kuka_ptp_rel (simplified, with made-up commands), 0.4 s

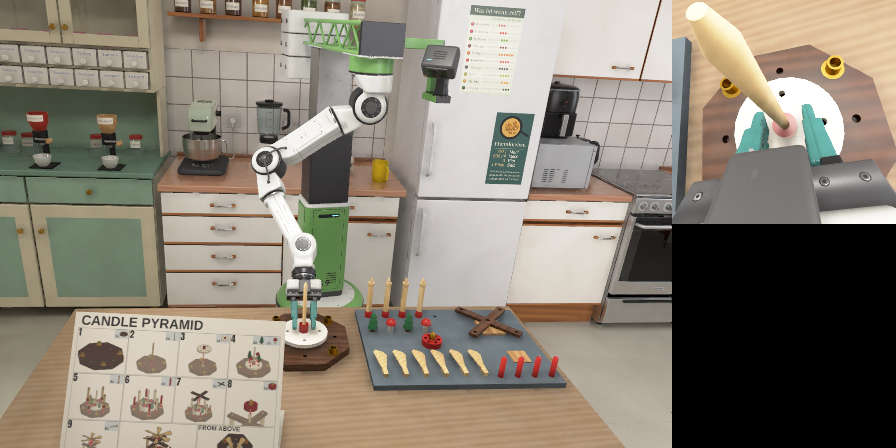R joints 100 62 -138 95 -14 -26 85, 734 -294 64, 69 -14 -71, -20 -98 0, 40. Torso joints 597. Base. Camera 1909 -623 834, -88 30 -36, 30 95 6

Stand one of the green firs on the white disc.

PTP_REL {A1 3.38, A2 3.53, A3 -1.98, A4 6.98, A5 0.20, A6 -2.38, A7 -0.24}
